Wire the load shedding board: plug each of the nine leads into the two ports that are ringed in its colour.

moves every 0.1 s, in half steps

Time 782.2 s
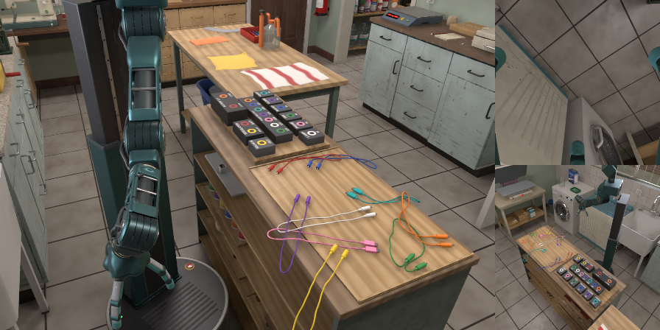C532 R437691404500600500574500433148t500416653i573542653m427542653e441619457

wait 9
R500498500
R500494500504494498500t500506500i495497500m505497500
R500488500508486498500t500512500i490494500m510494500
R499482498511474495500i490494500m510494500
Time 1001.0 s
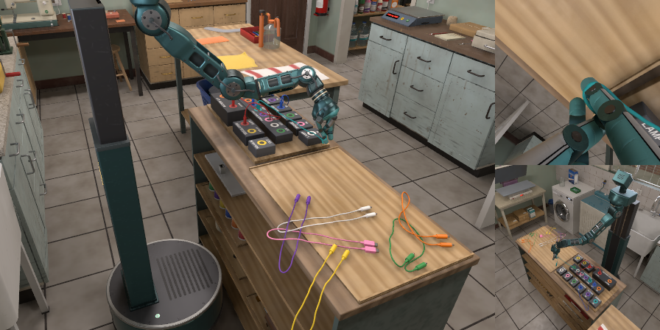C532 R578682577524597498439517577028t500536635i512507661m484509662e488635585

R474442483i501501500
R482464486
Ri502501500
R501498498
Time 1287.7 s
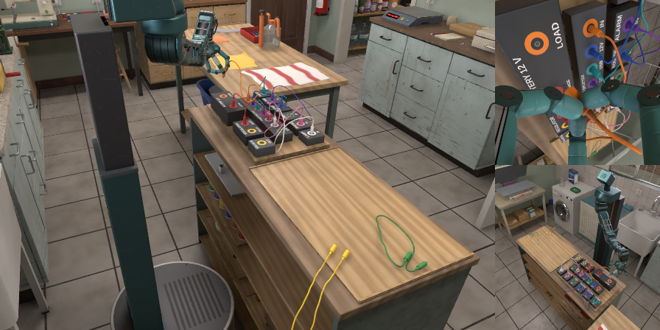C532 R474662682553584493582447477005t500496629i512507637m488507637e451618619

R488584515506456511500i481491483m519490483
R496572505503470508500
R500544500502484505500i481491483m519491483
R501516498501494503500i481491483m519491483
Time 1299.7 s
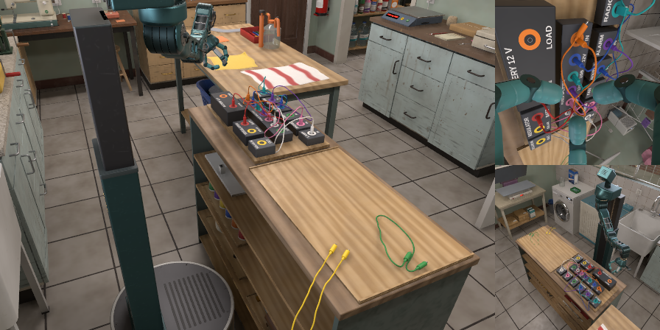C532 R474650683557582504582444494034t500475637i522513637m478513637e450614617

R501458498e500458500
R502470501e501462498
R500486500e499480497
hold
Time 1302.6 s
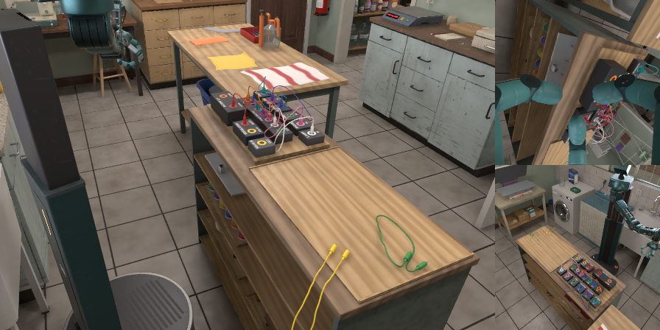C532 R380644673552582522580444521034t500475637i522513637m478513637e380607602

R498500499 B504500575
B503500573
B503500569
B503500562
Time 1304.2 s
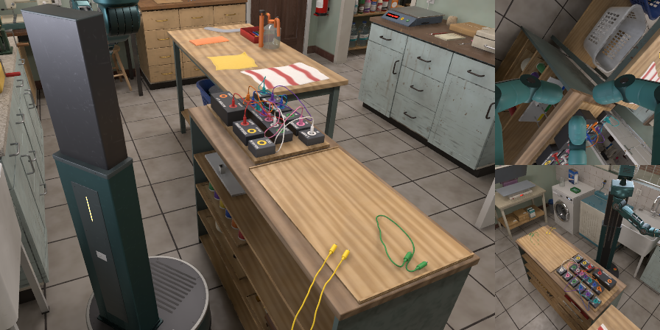C532 R344645694542582538569444546034t500475637i522513637m478513637e363607623

B548500500
B537500500
B523500499
hold
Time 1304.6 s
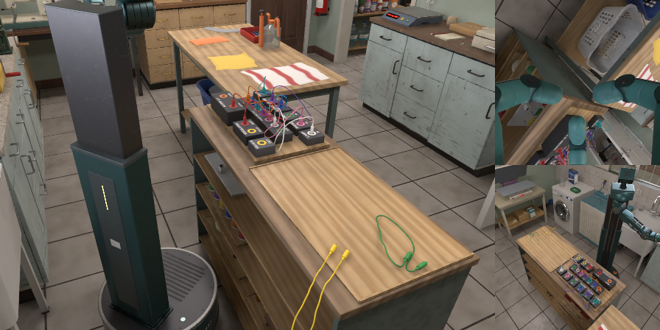C532 R351645707542583538569444546034t500475637i522513637m478513637e371607638

B501500492
B501500480
R500498496 B504500467
R508502505 B506500455
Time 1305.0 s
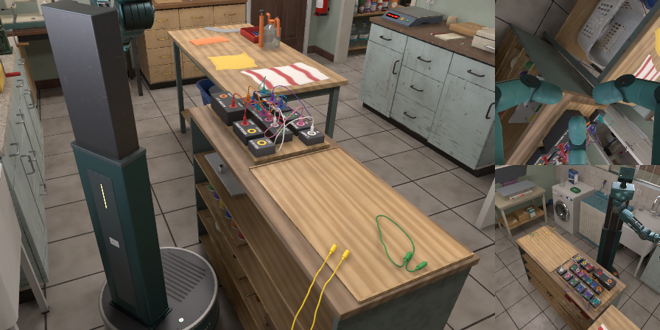C532 R360644709545582536571443541034t500475637i522513637m478513637e376607640

R511504509 B507500445
B508500437
B508500431
R499496496 B509499427
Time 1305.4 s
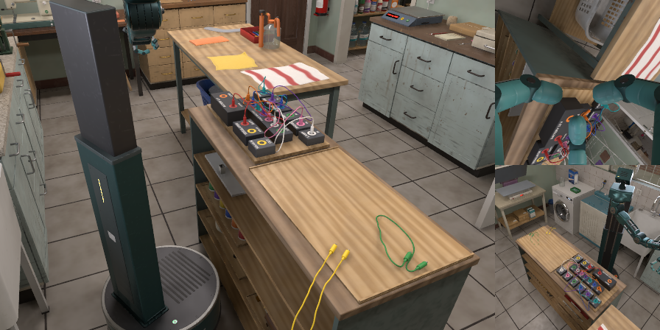C532 R395644718551582526578444526034t500475637i522513637m478513637e395607647

B509499424
R503500500 B509499425
B508499428
B508499432
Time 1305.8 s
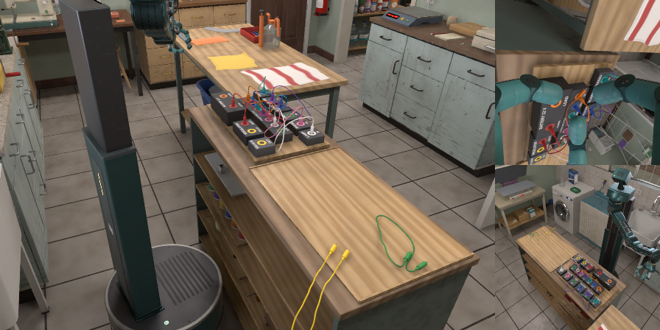C532 R435644719555582514582444508034t500475637i522513637m478513637e418607650

B508499439
B507500448
R496498498 B505500459
B503500470
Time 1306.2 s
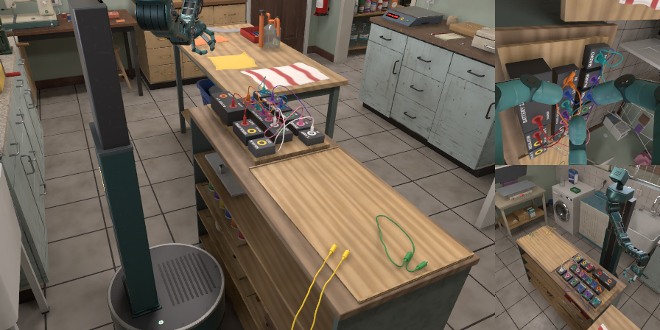C532 R460644715556582505583444496034t500475637i522513637m478513637e435607649

B502500482
R496500500
R496500500
hold
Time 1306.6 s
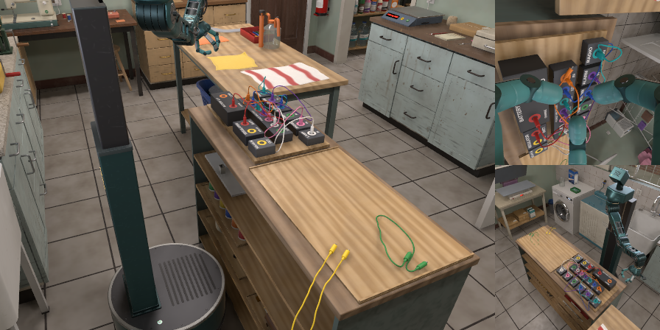C532 R463644714557582504582444494034t500475637i522513637m478513637e438607648

hold
hold
hold
R521512491501516503500
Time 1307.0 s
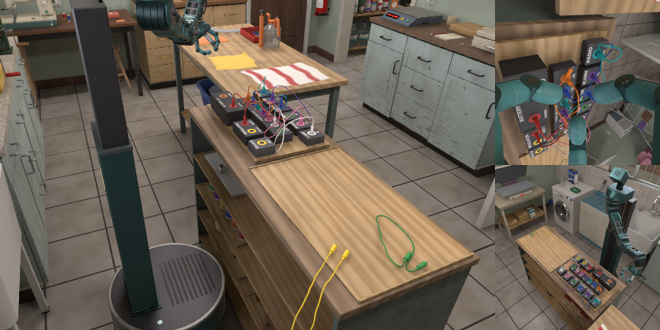C532 R463644714556582504582444493034t500475637i522513637m478513637e438607648

R540524479504532506500
R556532472508544512500
R564536469511552517500
R566538468512554520500
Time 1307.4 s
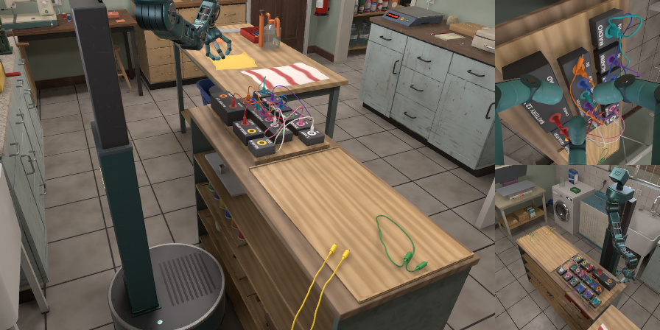C532 R475652707547588490579453461034t500475637i522513637m478513637e446611645

R566538468515552523500
R564536467517550524500
R564534467518548524500
R564534467518548524500
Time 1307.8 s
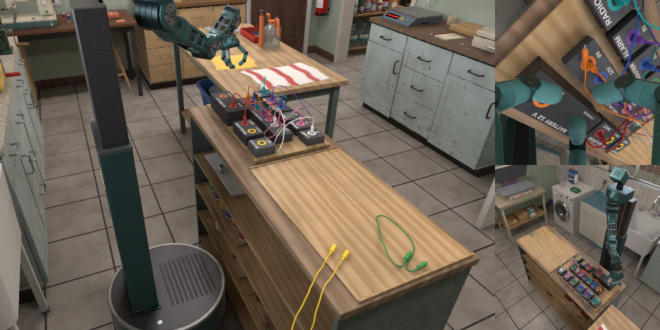C532 R489660700525596488565474428034t500475637i522513637m478513637e458617638

R563538466518550524500
R557548471518550524500
R548556476519546523500
R530558484517538517500
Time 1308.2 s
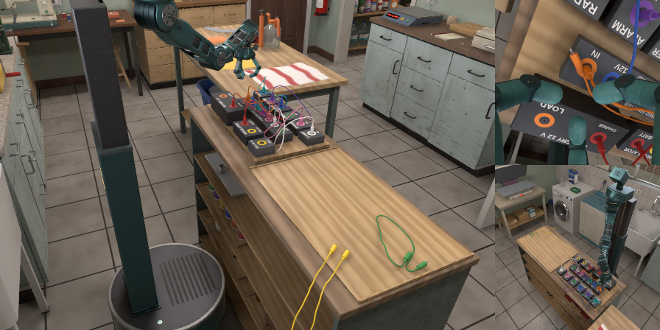C532 R500671695504600496537495407034t500475637i522513637m478513637e467624628

R509554493512528513500
R501534498506514507500
hold
hold
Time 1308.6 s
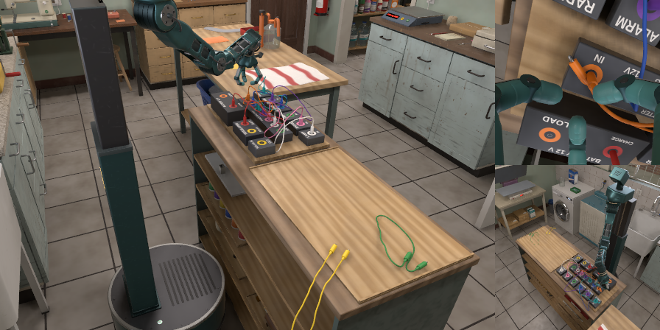C532 R500677694499600500528500404034t500475637i522513637m478513637e468627624

hold
R498524499500496500500
R498546499500492500500
R499556497
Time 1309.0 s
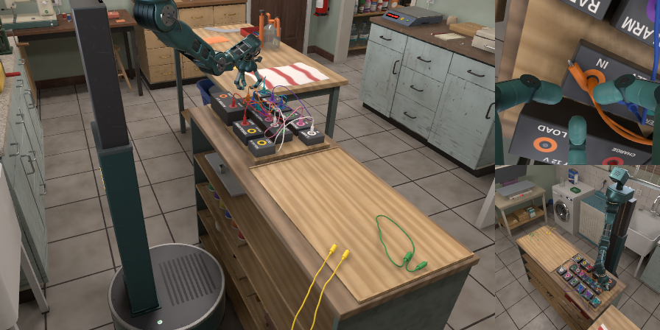C532 R500684694500600500531500405034t500475637i522513637m478513637e467627624

R500552500
R500548500
R500538500
R500528500
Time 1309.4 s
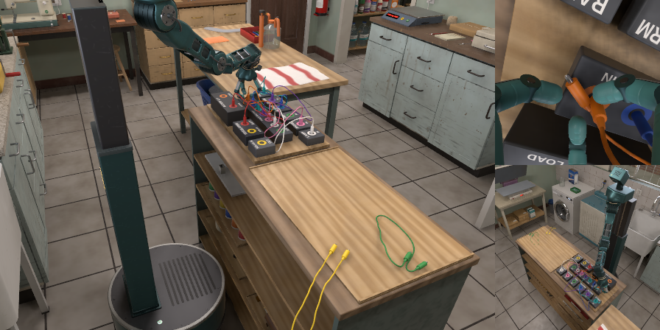C532 R500693694500600500531500405034t500475637i522513637m478513637e468627624

R500520500
R500510500
R500506500
hold
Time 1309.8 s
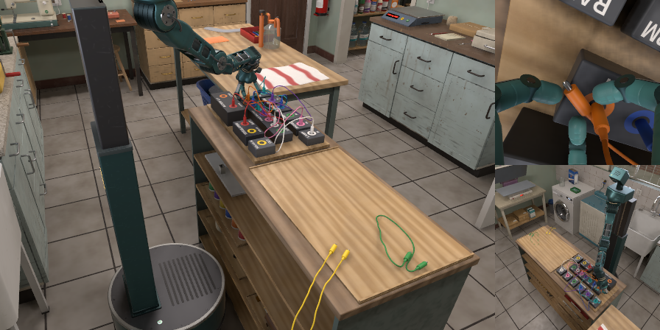C532 R500696694500600500531500405034t500475637i522513636m478513636e468626624

hold
Rt500504500i498499500m502499500
Rt500506500i496498500m504498500
Rt500506500
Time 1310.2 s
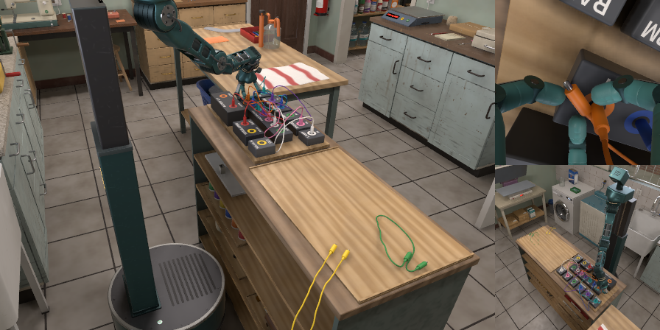C532 R500696694500600500531500405028t500479637i520511636m480511636e468626624

Ri496498500m504498500
Rt500499499i496498500m504498500
Rt500498499i496498500m504498500
Ri496498500m504498500
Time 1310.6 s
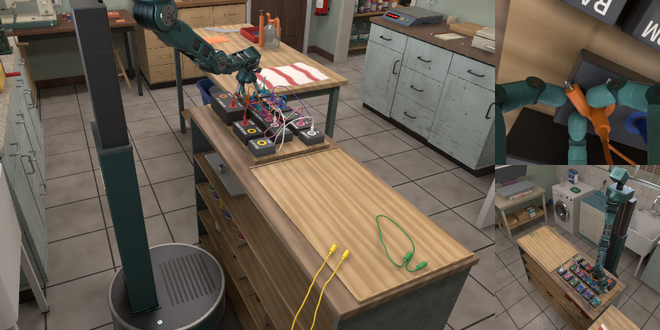C532 R500696694500600500531500405022t500480636i516509636m484509636e468626624

Ri496498500m504498500
Ri500500501m500500501
Rt500502499i498499498m502499498
Rt500504498i496497496m504497496
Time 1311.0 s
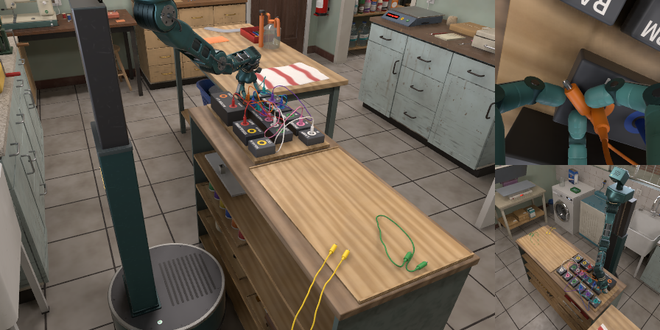C532 R500696694500600500531500405019t500479636i515508636m486508636e468626624

Rt500506497i494496495m506496495
Rt500504498
R499492502t500503499
R496486500i493496497m505497498
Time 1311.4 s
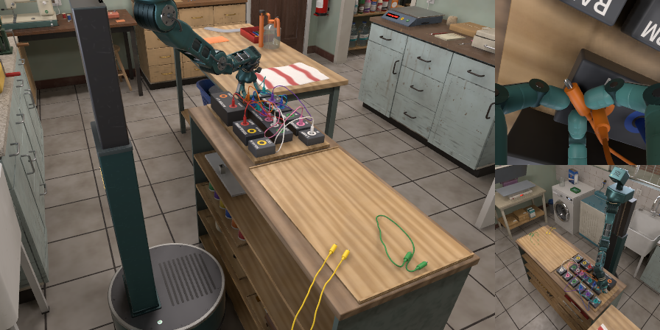C532 R499695694500600500531500405015t500483634i514508635m487507634e468627624

R491478501t500501500
R487470501t500499501i495497498m503499499
R482460502
R480458501m503499498
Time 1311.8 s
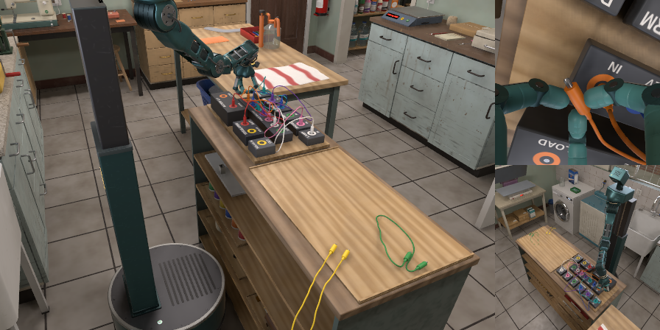C532 R496688695500600500531500405016t500482635i514508636m487507635e466629623

R487472501m503499498
Rm504499498
R500498500t500501500i495498496m504499498
Ri494497496m504499498
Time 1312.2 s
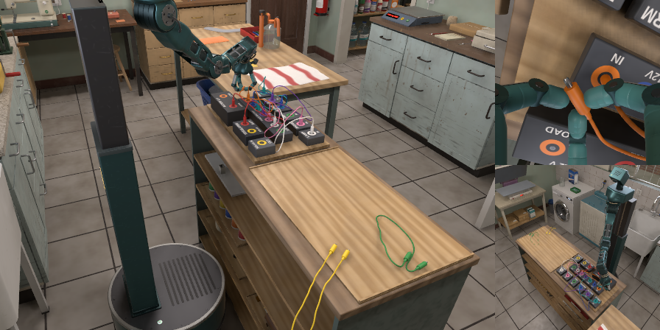C532 R495685695500600500531500405016t500482635i514508636m487507635e465630623

Ri494497496m504499498
R498500499500498500500i494497496m504499498
R490494505500488500500i494497496m505499498
R481488510500478500500i494497496m505499498
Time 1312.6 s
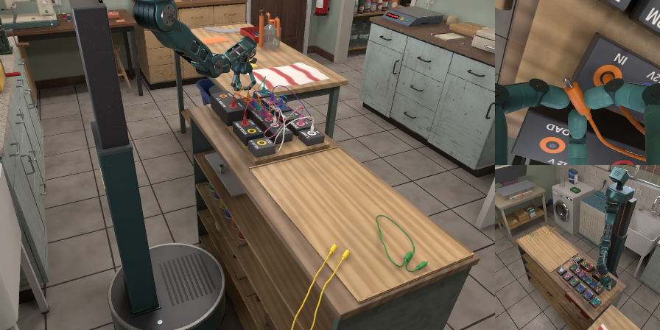C532 R494684695500600500537500407015t500483635i514508636m487507635e465630623

R466486515500470500500i494498496m505499498
R454488512500464500500i494498496m505499497
R444490502500462500500i494498496m505499497
R439494487500464500500i494498496m505500497
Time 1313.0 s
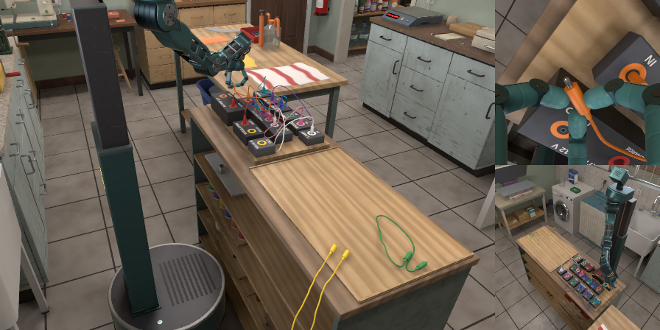C532 R483682697500600500560500420015t500483635i514508636m488507635e462629625

R433498467500464500500i494498496m504500498
R433500452500464500500i493498496m505500498
R437506447499468502500t500501499i492497495m506499497
R446508447497472501500i492497495m506499497
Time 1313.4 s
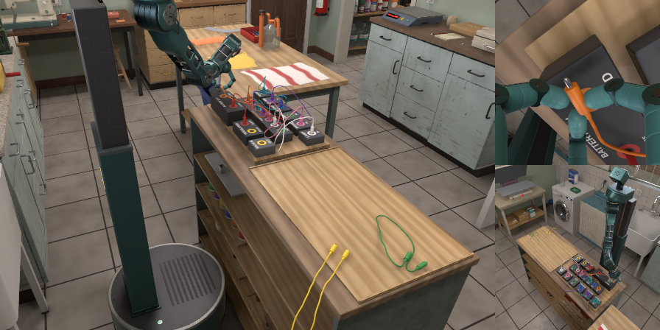C532 R469683687500600501579500438015t500483635i514508636m488507635e455638619

R460512454497480501500i492497495m506499497
R477514470499490502500i492497495m506499497
R501514486i492497495m506499497
R520514499500502500500i492497495m506499497
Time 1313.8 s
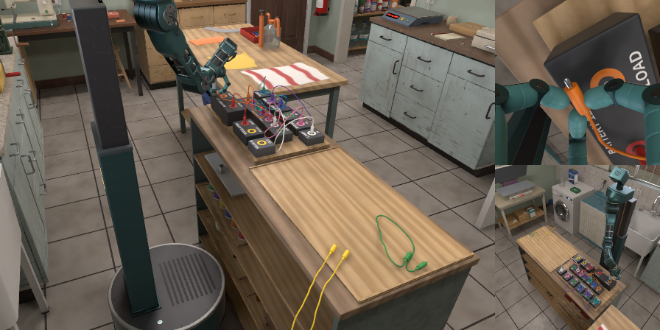C532 R466685681500600500583500444015t500483635i514508635m488507635e452642613

R528512506498504499500i492497495m506499497
R527510508498504499500i492497495m506500497
R517508507500504500500i492497495m506500497
R507506503i492497495m506500497
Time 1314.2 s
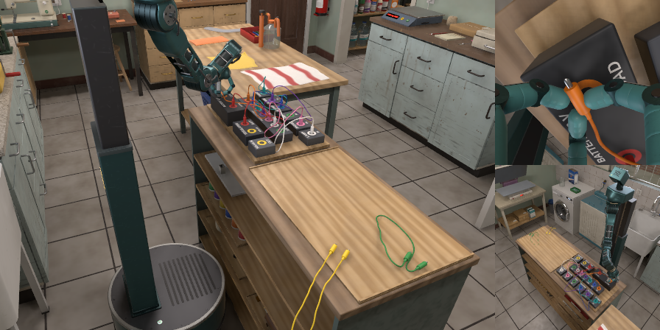C532 R471688683500600500581500442015t500483635i514508635m488507635e454641615

R502502501i492497495m506500497
Ri494498496m505500498
R500500500i498499499m502500499
Rt500499500i501500500m499500500
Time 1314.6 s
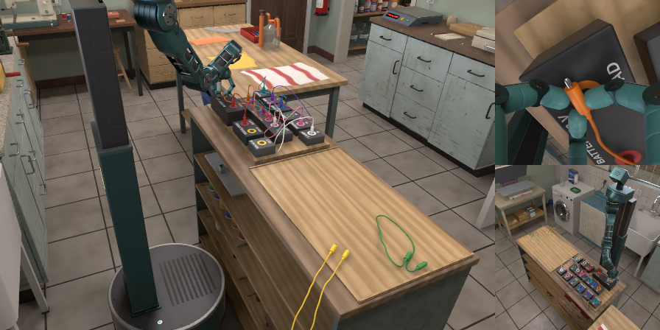C532 R471688683500600500581500442015t500483635i514508636m487507635e454640615

Rt500498500m499501500
Rt500497500i501501500m498501500
Rt500497500i502501500m498501500
Rt500495501i505503500m493504500
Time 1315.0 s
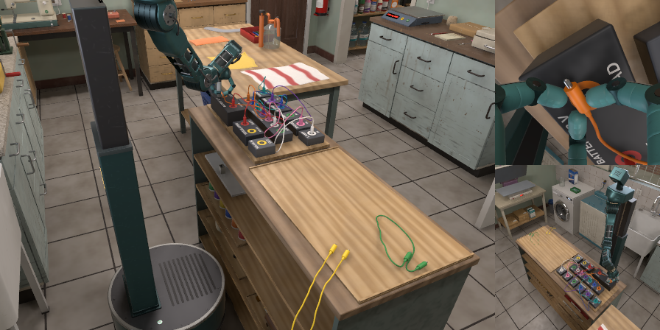C532 R471688683500600500581500442021t500480635i516509636m485509636e454641615

Ri505503500
Rt500497501
Rm498501501
Rt500499501m499501501
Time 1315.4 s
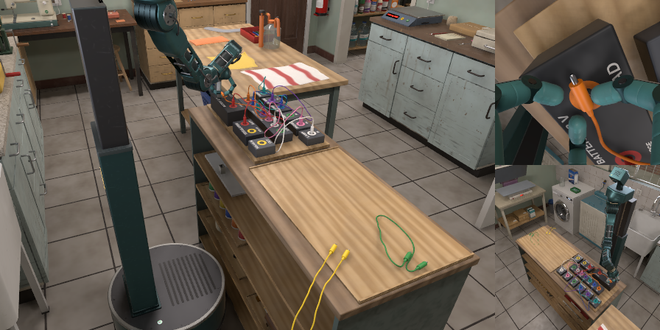C532 R471688683500600500581500442031t500476636i521512636m479512636e454641615

hold
hold
R503496499509508510500t500501500
R505492498518516520500
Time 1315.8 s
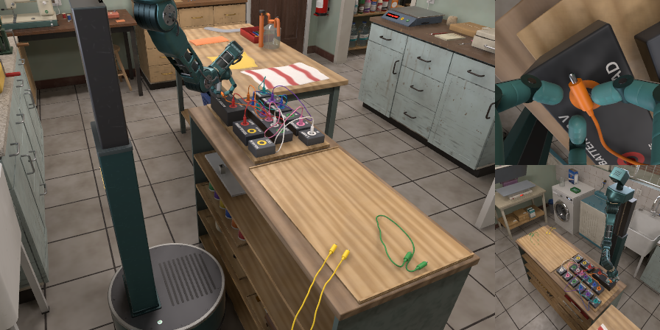C532 R471687683495600505579507439031t500476636i521512636m479512636e455641614

R506492496522518521500
R504494495522518521500
R503496497521518523500
R503496497521518523500
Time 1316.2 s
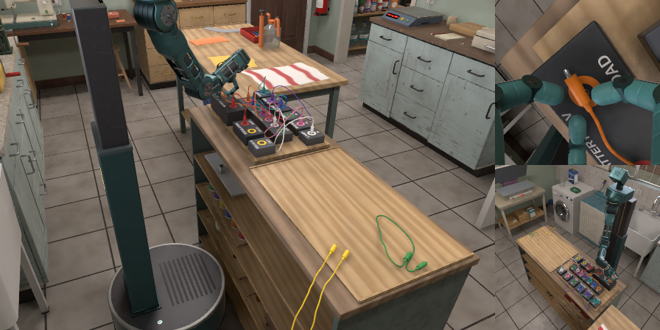C532 R471686682480595522566530431031t500477636i521512636m479512636e456645606

R505498498522520521500
R505500498520518521500
R503500497512510513500
R501500498505504504500
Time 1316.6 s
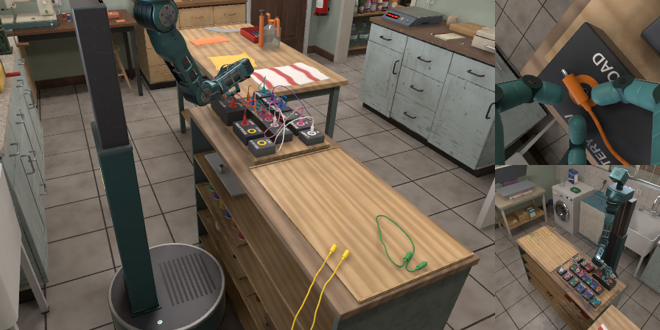C532 R472685682472589536554545429031t500477636i521512636m479512636e455648600

hold
hold
hold
R500504500500496500500t500501500i499499500m502499500
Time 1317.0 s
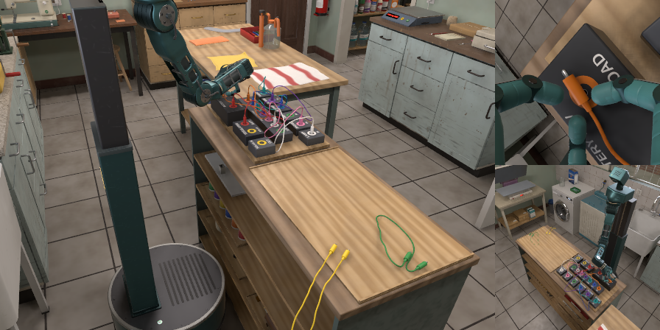C532 R472685682472589536555545430031t500477636i521512636m479512636e455648599

R501506498500494500500t500502499i498499499m503498499
R501506498t500501500i499499500m501499500
R500504500t500501499i498499499m502499499
Rt500500501i500500501m500500501
Rt500502501i499499501m502499501
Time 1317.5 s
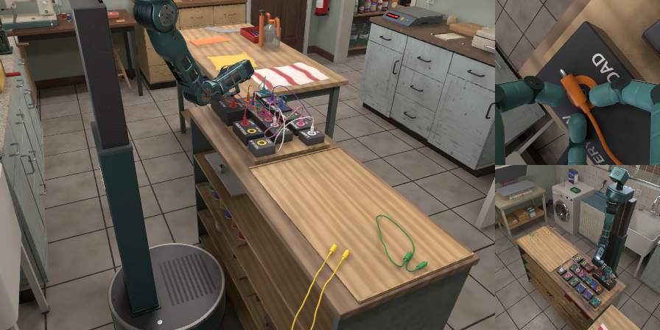C532 R472686682471589535556545431027t500478636i519511636m482511636e455648600

Rt500504501i497498501m503498501
Rt500505500i496498501m504498501
Rt500505500i496498500m504498500
Rt500504500i496498500m504497500
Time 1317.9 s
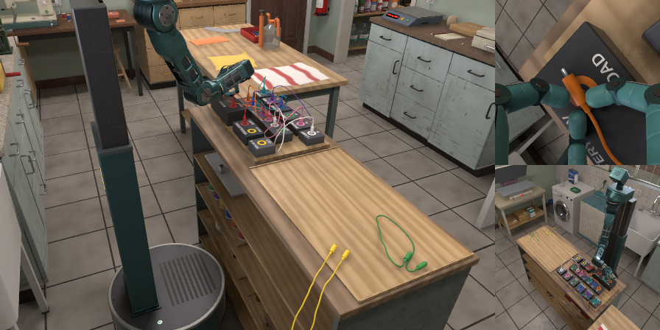C532 R472686682472589535556545431018t500483637i516509637m485509637e455648600

Rt500498500i496497500m505497500
Ri499500500
Ri501500500m505497500
Rt500503499i498499498m502499498
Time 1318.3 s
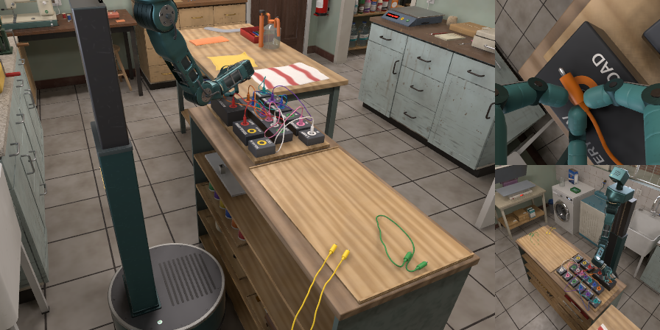C532 R472687682471589535556545431014t500481637i514508636m490506637e455648600

Rt500506498i495497497m503498497
Rt500504499i497498498m500500498
R500496500
R502494501i496498498m501500499
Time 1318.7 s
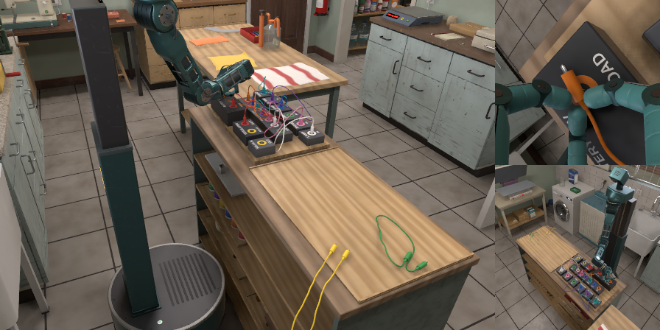C532 R472686682471589535556545431012t500485636i514508636m490506635e455648600

R502488501i495497497m502499498
R500484500
R498478499t500502499
R498474499i497498499m502499499
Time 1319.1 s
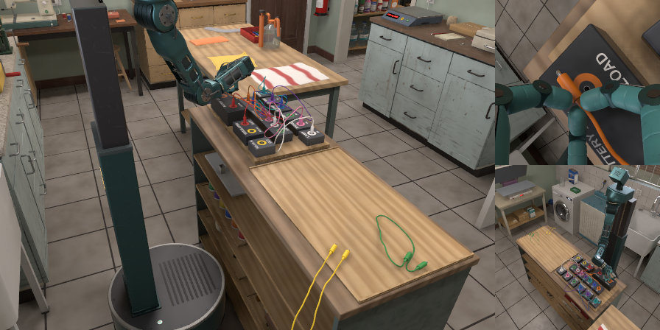C532 R472682682472589535556545431008t500486635i511506635m491505635e456648600

R500468500i498499499
R502466501
R500478500t500501500i498499499
R500492500
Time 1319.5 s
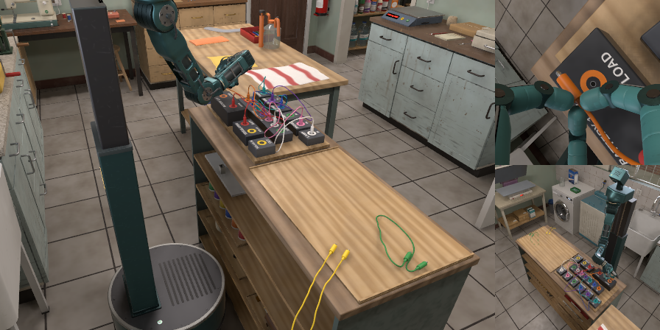C532 R472677682472589535556545431007t500487635i510506635m491505635e456647601

Rm502499500
hold
R500498500t500501500i497498499m503498499
R499486502497494492500t500504498i493496495m507496495
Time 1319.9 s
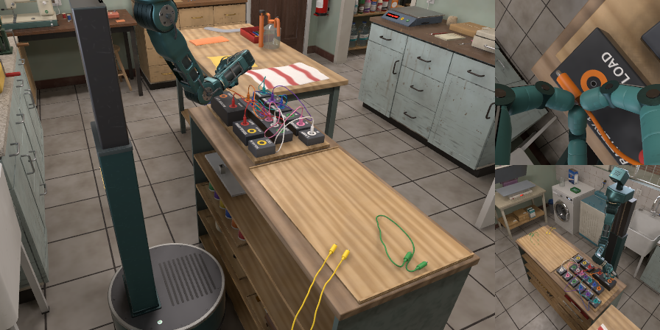C532 R472676682472589535557545431006t500488635i510506636m491505636e456647601

R499474502490490481500
R499472504477488472500t500504498i492495494m508495494
R498478506464490465500t500504499i490494493m510494493
R499482508459498462500t500504498i489493491m511493491
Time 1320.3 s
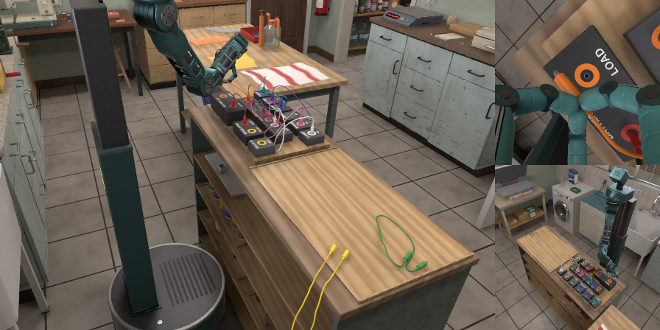C532 R472671683491599514569516430002t500492632i510506636m492505636e457643609

R500484506458506464500t500504498i488493491m512493490
R500486506457512466500t500505497i486492489m514492489
R500488504457514466500t500506497i485491488m515491488
R500490504458514464500t500506496i484491487m516491487
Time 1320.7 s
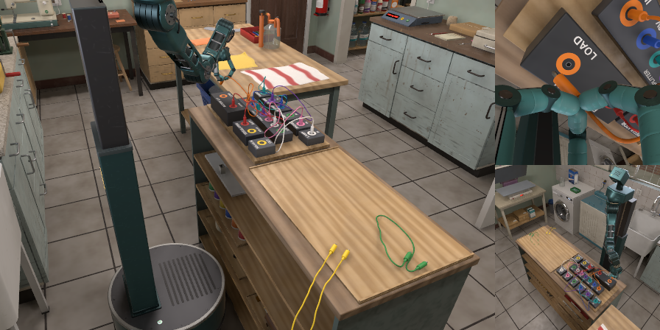C532 R473668683517597482562475425001t500493633i509505636m492505636e453636622

R500492506459512462500t500507495i483490485m517490485
R498498506461500461500t500508495i483490485
R497504503463486464500
R497510501465474469500m518490485
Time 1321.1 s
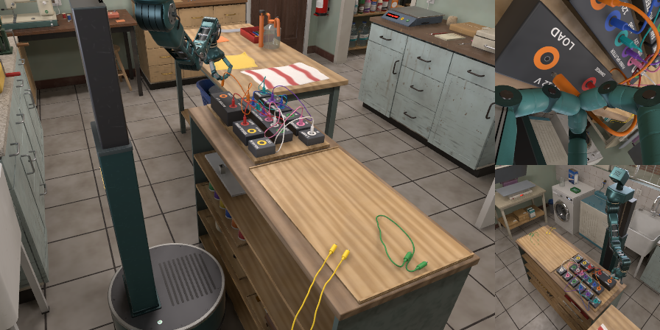C532 R473668683543579456552439440001t500494633i509505637m492505637e445627634

R497512501469466475500
R498512499476466484500
R498510499482472491500i482490484
R500506500491484496500
